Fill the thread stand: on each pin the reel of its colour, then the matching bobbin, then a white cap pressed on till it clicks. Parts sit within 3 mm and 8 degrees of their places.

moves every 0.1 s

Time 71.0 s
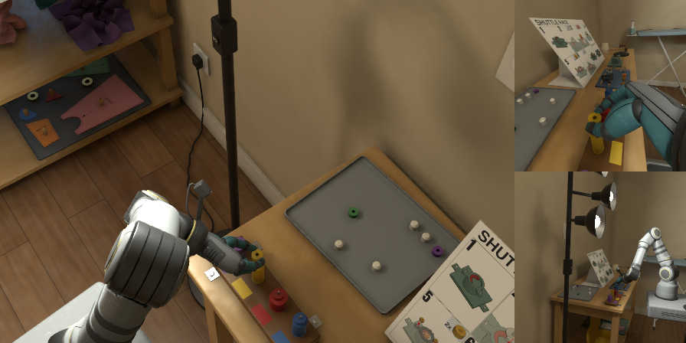C555 R499773395564567538550500414008t513524604i513552605m506538553e467687347

Rm500499503
hold
hold
R501503500
R502506500
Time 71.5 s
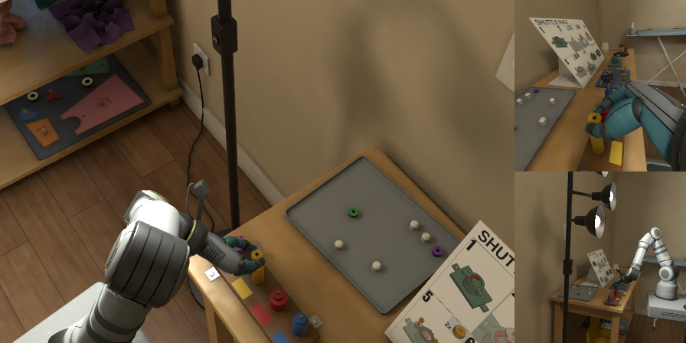C555 R499774395564567538550500414008t513523604i513552605m506537555e467687347

R502508500
R502508500
R501507500
R501507500
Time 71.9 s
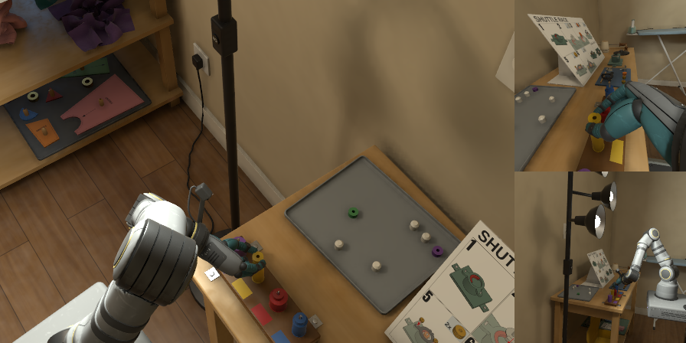C555 R499776395564567538550500414008t513523604i513552605m506537555e469689348

R501509499
R500511499
R500512499
R500511500
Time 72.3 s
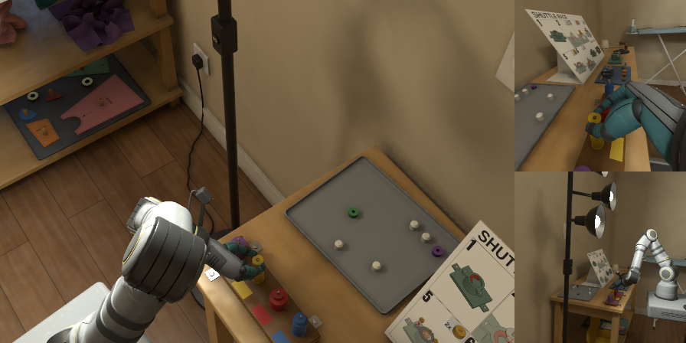C555 R499779394564567538550500414008t513523604i513552605m506537555e471691350

R501508500
hold
hold
hold
R501500500t501503500i500497500
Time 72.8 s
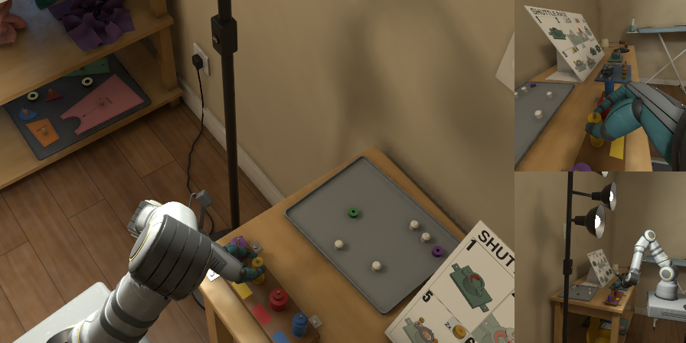C555 R499781395564567538550500414008t513523604i514551605m506537555e473692352

R501499500t500501500i500499500
Rt500499500i500501500
hold
Rt499498500i500502500
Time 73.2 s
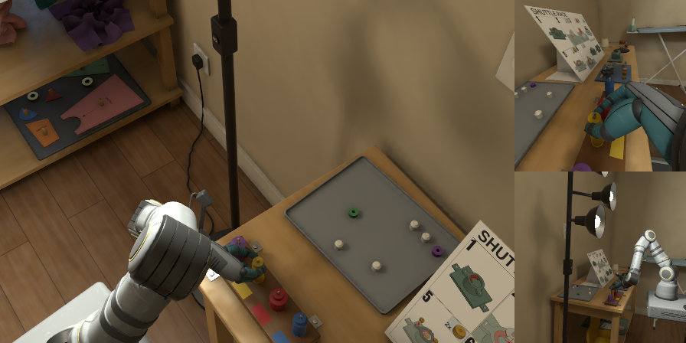C555 R500781395564567538550500414010t513522604i513553605m506537556e473692351

Rt500497500i500503500
Rt500495500i500506500m500500501
Rt500497500i500506500m500500502
Rm500500505
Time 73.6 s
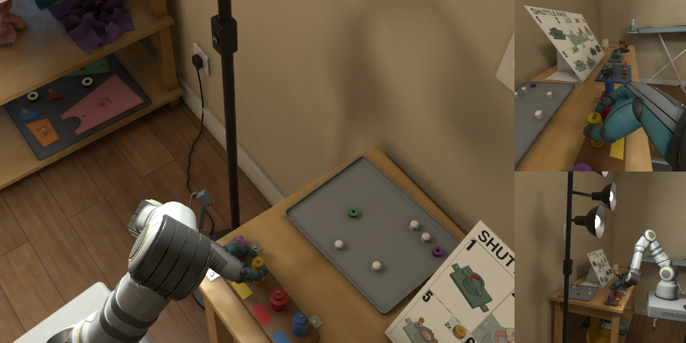C555 R500781395564567538550500414017t513518604i513559605m506537557e473692351

R501499500t500501500
R504495501500499500500i499500500m499500504
R509490502500498500500
R521488505499494501500
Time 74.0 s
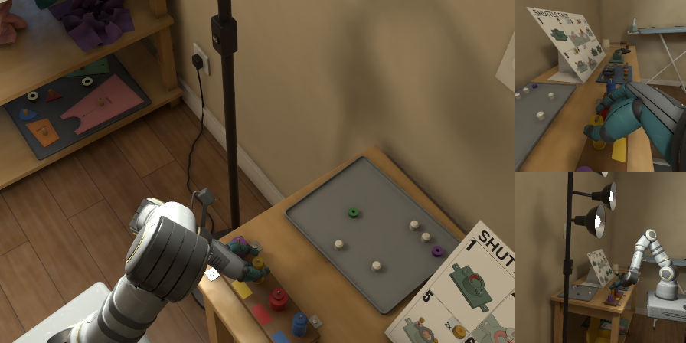C555 R501779395563567538551500414017t513519604i513560605m505537561e472691351

R533490509497490501500m500500501e497494483
R545494512496484502500e501496480
R553498514495480503500
R555499514495477504500
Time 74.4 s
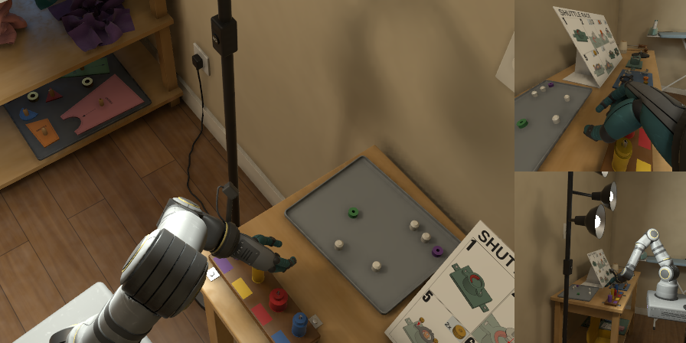C555 R514778399555571545565498424016t513519604i513560605m505537562e472690345

R555501514494476504500
R553501513494475504500
R552502513494474504500
R552503513495474504500
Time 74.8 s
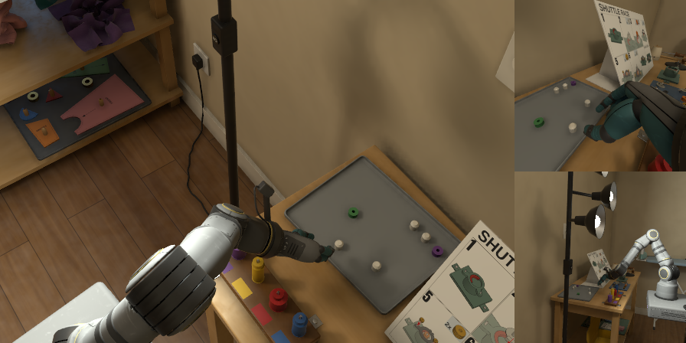C555 R530779404538576552582497443016t513519604i513560605m505537562e474690340

R552504514495474504500e520514485
R554505514495475504500e523518487
R557505514494475503500e526522491
R562506516495477503500
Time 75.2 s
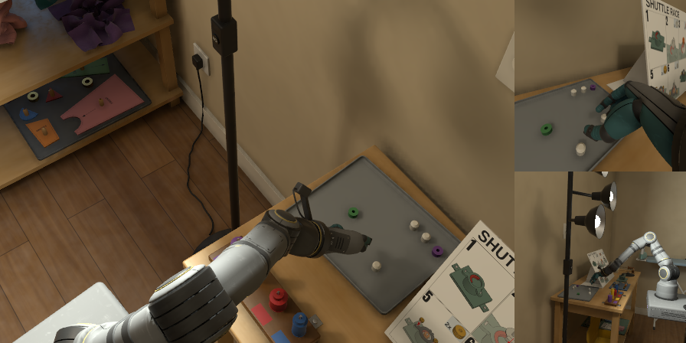C555 R546780409520581555594499467016t513519604i513560605m505537562e481695336

R567507517496479503500
R569509518497485502500
R567510517
R558510516
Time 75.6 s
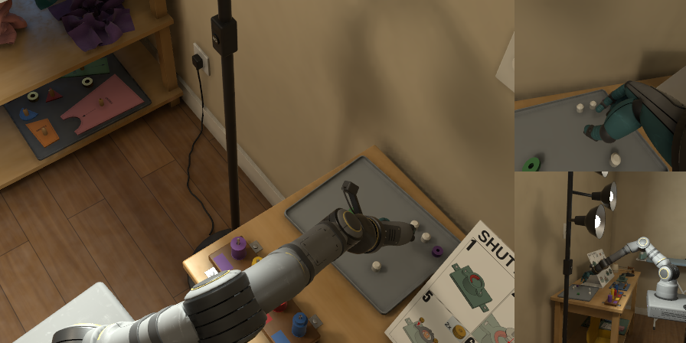C555 R566783415509583555598500482016t513519604i513560605m505537562e490705340

R548511513
R534511511
R522511508
hold
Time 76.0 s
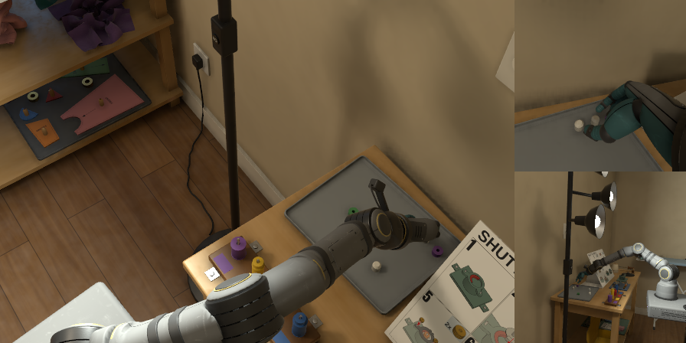C555 R577787419509583555599500483016t513519604i513560605m505537562e496716344

R505504503
hold
hold
hold
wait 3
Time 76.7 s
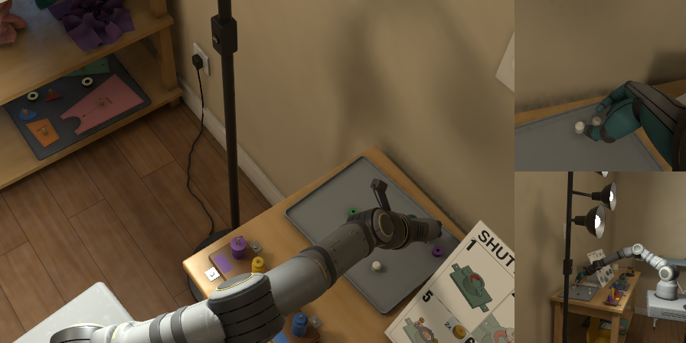C555 R578787419510583555599500483016t513519604i513560605m505537562e496718345

R499500500
hold
hold
hold
R501506505
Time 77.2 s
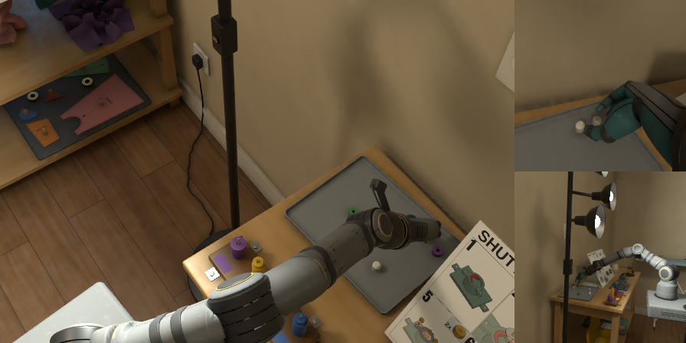C555 R577787419510583555599500483016t513519604i513560605m505537562e496718345

R502513509
R503520514
R503523515501499500500
R503521513
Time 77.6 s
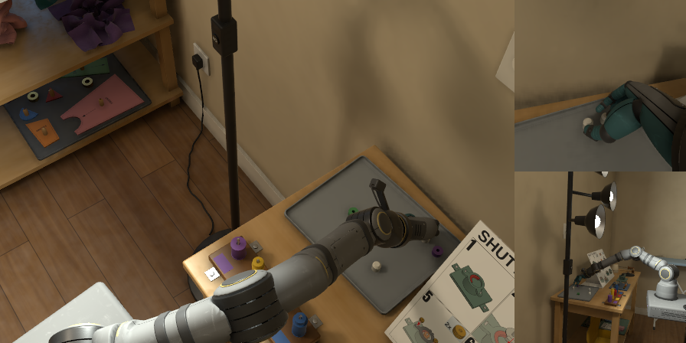C555 R578793423509583555599500483016t513519604i513560605m505537562e497722348

R502516509t499502500i500497500
R501510505t499504500i500495500
R501505502i500495500
Rt500504500i500495500
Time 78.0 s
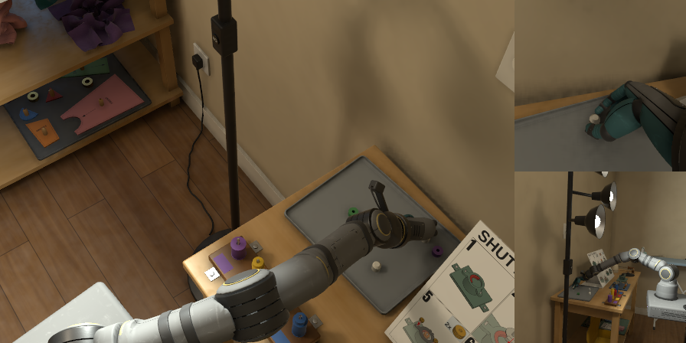C555 R578797425509583556599500484011t512522604i513555605m505537562e498726350

R500501500t500503500i500495500
Rt500503500i500495500
Rt500503500i501494500
R500500500t500499500i500498499
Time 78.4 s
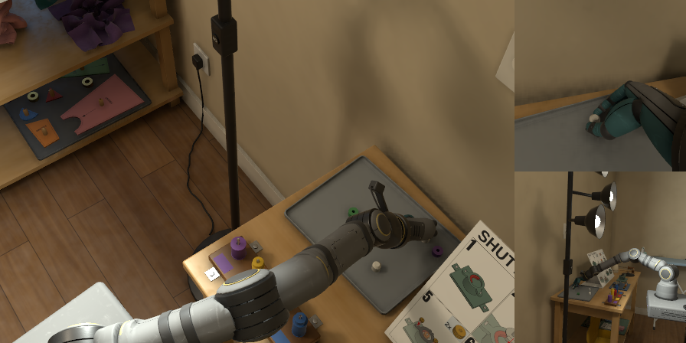C555 R578797425509583556599500484007t513524604i513551606m505537562e498726350

Rt501504499i501495498m500500499
R500499500t501509498i501492497m500500497
R498494498t501511497i502491497
R494488496m500500497
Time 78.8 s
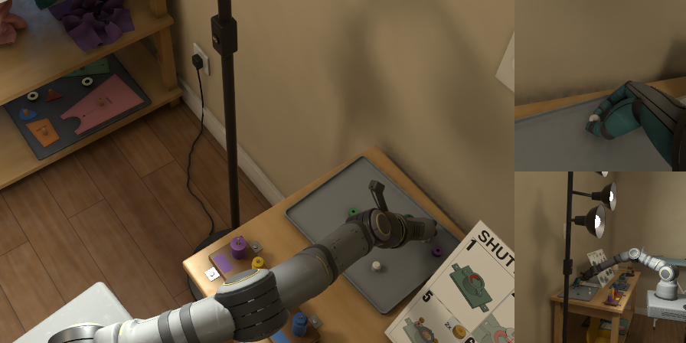C555 R578796425509583556599500484005t513525604i514550605m505537560e498726350

R484483490t501511497i502490497m500500497e494475487
R473480484i501490497e489464482
R460479476499501500500m500500497e482453475
R449479469499502500500e476448472
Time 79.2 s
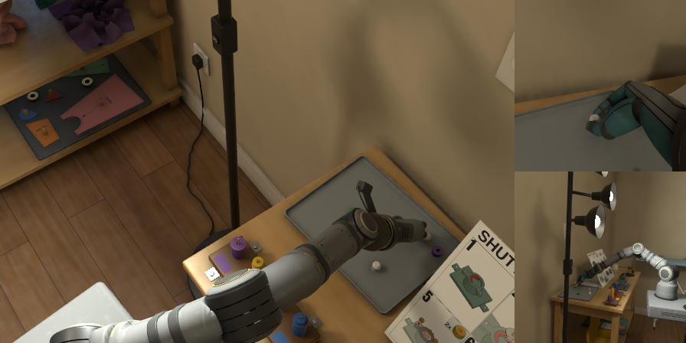C555 R570790420510583555599500483005t513526604i513550605m505537556e495716346

R441479465500508500500e470448472
R437481464500515501500m500500498e466451478
R438483465500521501500
R442485468499524501500
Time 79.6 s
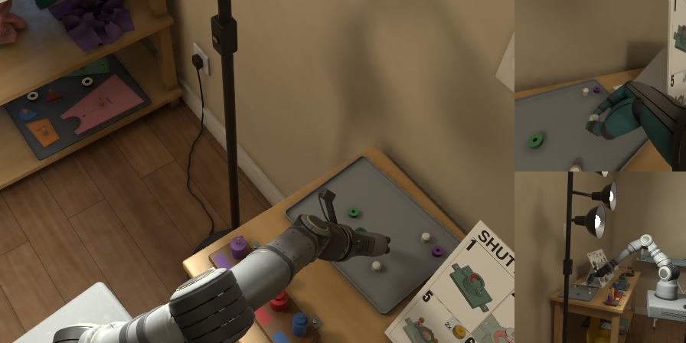C555 R552784409518582554595500468005t513526604i513550605m505537554e486701338

R446487470499526500500m500501498
R449488471499526500500
R450489472499527500500
R451489472499527501500
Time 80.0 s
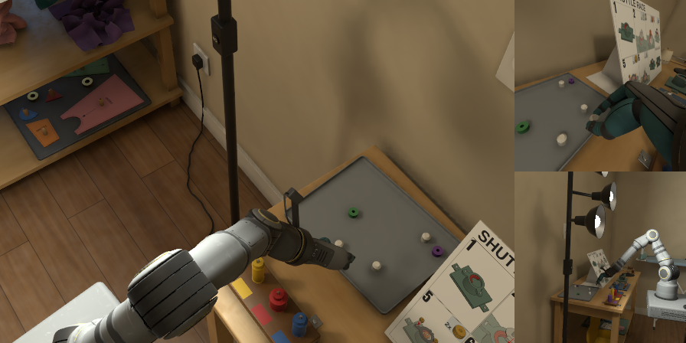C555 R536780399532582546582500443006t513526604i513550605m505538553e475691339

R451489472499527501500e469482505
R450490472499526501500
R449491472499525500500
R449492472499523500500
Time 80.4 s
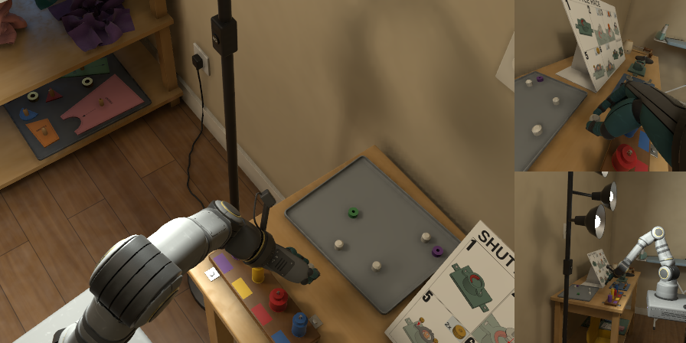C555 R521777390544582536564500423006t513526604i513550605m505538553e464685340

R454495474499519501500
R461499478499515501500
R473503484
R484506491500505501500
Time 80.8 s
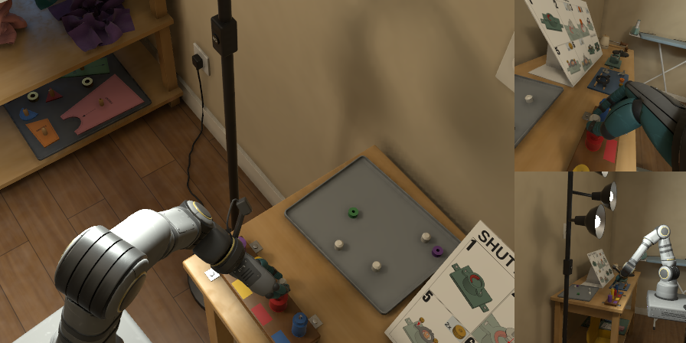C555 R510777383548583528551499414006t513526604i513550605m505538553e455682341

hold
hold
hold
R500501500
hold
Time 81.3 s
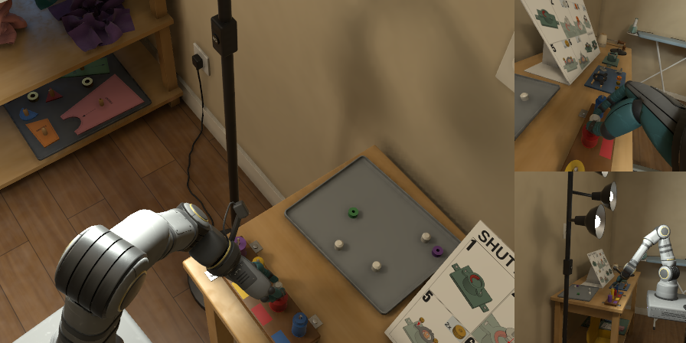C555 R509778382548583528550500414006t513526604i513550605m505538553e455682342

R500500500
R500500500
R501503500
R502506499
R503508499
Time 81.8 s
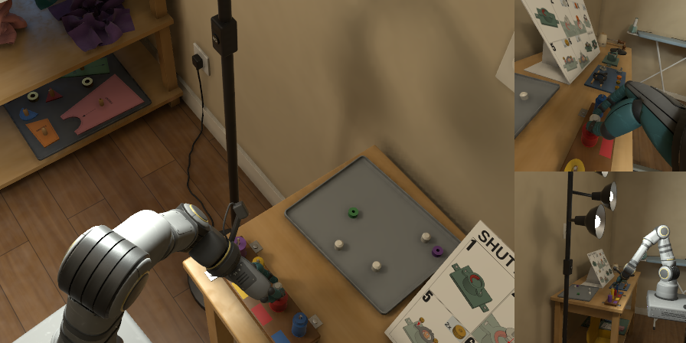C555 R509779382548583528550500414006t513526604i513550605m505538553e456682342

R502507499
R501507500
R501506500
R501507500
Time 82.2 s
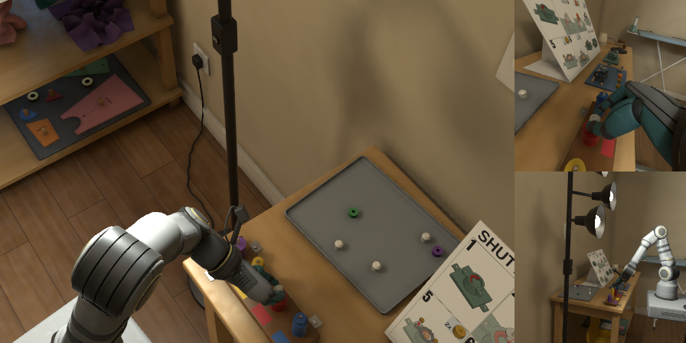C555 R509781382548583528550500414006t513526604i513550605m505538553e459683342

R501506500
R500504500
hold
hold
